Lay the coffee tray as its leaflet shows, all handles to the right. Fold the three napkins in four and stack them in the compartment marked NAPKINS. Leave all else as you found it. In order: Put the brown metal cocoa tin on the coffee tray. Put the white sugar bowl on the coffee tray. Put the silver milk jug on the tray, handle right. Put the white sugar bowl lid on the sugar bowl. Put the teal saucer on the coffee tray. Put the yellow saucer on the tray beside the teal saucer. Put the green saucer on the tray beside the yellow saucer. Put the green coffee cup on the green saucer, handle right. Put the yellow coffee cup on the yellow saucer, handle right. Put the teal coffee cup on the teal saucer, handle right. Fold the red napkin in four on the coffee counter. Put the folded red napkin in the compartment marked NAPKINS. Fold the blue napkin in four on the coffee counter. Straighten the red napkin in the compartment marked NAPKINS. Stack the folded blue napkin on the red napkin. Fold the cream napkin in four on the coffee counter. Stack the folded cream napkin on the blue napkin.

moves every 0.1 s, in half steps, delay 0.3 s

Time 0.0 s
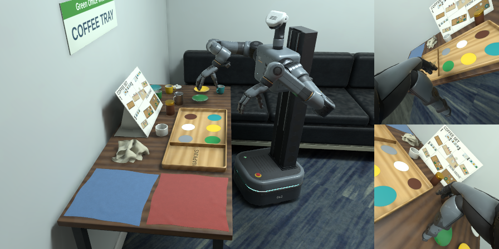C529 R534681697500600500403500478096t517487622i529606624m506607625r482607621e552642792 L581670594500600499597500523096t517513622i529394623m506393625r482393621e677675604

hold
R500496500 L500496500
R500488500e500488500 L500488500e500488500
R500478500e500476500 L500476500e500476500
R502466501e500466500 L502466501e500466500
R502458501e500462500 L502458501e498460499
R500448500e500456500 L500448500e495454497
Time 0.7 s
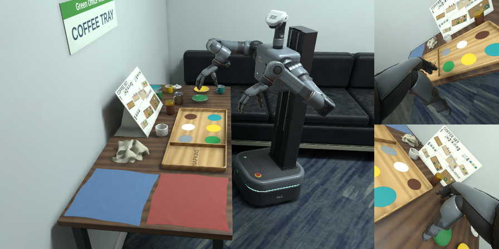C529 R534679697500600500403500478096t517487622i529606624m506607625r482607621e552641792 L581668594500600499597500523096t517513622i529394623m506393625r482393621e677674604

R500450500e500454500 L500450500e496454498
R500458500e500456500 L500458500e500458500
R500460500e500460500 L500460500e500460500
R500458500e500460500 L500460500e500460500
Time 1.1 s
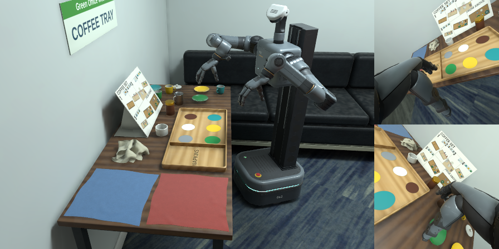C529 R534669697500600500403500478096t517487622i529606624m506607625r482607621e552632792 L581657594500600499597501523096t517513622i529394623m506393625r482393621e677665604

R500462500e500460500 L500462500e502460501
R500462500e500460500 L500462500e502460501
R500460500e500460500 L500458500e500460500
R500458500e500458500 L500458500e500458500
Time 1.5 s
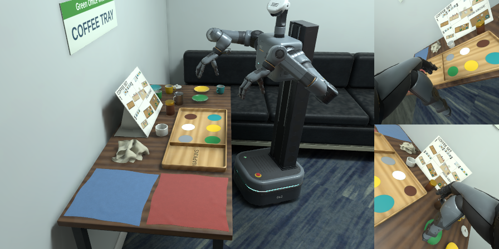C529 R534660697500600500403500478096t517487622i529606624m506607625r482607621e552623792 L581648594500600499597501523096t517513622i529394623m506393625r482393621e676656604

R499458502e500458500 L502458501e502458501
R499456502e500458500 L502458501e500458500
R502460501e500460500 L500460500e500460500
R500460500e500460500 L500460500e500460500
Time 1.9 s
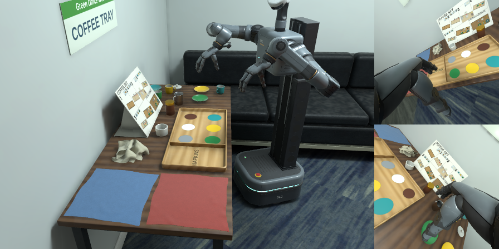C529 R534651697500600500403500478096t517487622i529606624m506607625r482607621e552614792 L581639594500600499597500523096t517513622i529394623m506393625r482393621e676646604

R500462500e500460500 L500462500e500460500
R500460500e500460500 L500460500e500460500
R500462500e500460500 L499462502e500460500
R500468500e500464500 L499468502e504464502
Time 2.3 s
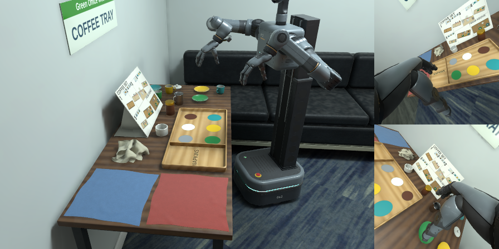C529 R534642697500600500403500478096t517487622i529606624m506607625r482607621e552605792 L581630594500600499597501523096t517513622i529394623m506393625r482393621e677637604

R502478501e500472500 L500478500e504474505
Le503488504
hold
hold
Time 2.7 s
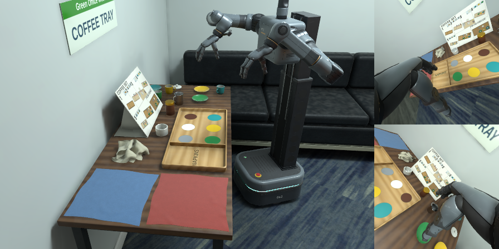C529 R534634697500600500403500478096t517487622i529606623m506607625r482607621e552596792 L581623594500600499597500523096t517513622i529394623m506393625r482393621e677629604

hold
hold
hold
E512500
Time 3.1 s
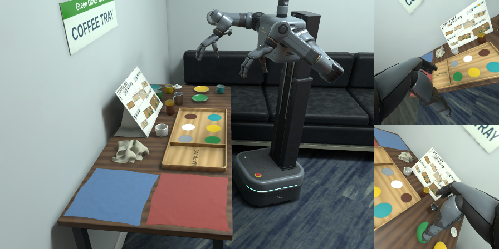C529 R534634697500600500403500478096t517487622i529606623m506607625r482607621e552594792 L581622594500600499597500523096t517513622i529394623m506393625r482393621e677627604

E538499
E571497
E602496
E625495
E637495
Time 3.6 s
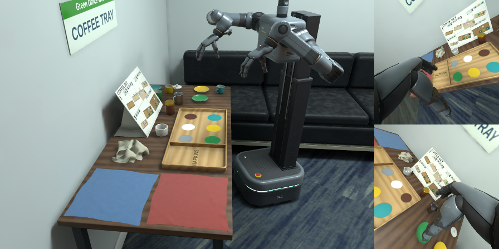C529 R534634697500600500403500478096t517487622i529606623m506607625r482607621e552594792 L581622594500600499597501523096t517513622i529394623m506393625r482393621e677627604

E635495
E619495
E592496
E557498
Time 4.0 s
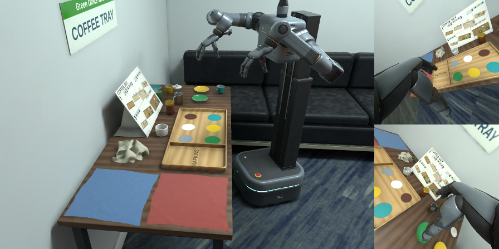C529 R534634697500600500403500478096t517487622i529606623m506607625r482607621e552594792 L581622594500600499597501523096t517513622i529394623m506393625r482393621e677627604

hold
hold
hold
hold
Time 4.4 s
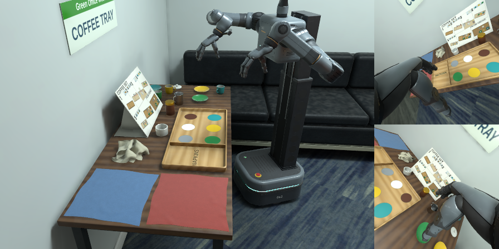C529 R534634697500600500403500478096t517487622i529606623m506607625r482607621e552594792 L581622594500600499597501523096t517513622i529394623m506393625r482393621e677627604

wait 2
E499500
E488501
E467502
E438504
E408506
